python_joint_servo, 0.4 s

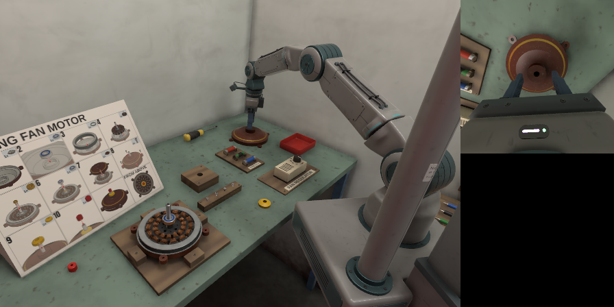R joints -20 60 -3 54 3 66 -53, 706 222 70, 0 1 -100, 94 -33 -1, 60. Torso joints 515. Camera -415 515 590, 85 -16 -51, -16 -99 5
arm.servo_j([-0.348, 1.052, -0.046, 0.939, 0.053, 1.153, -0.931])
arm.gripper.move(0.060)
torso.move(0.515)

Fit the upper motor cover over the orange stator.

arm.servo_j([-0.349, 1.064, -0.048, 0.944, 0.053, 1.145, -0.923])
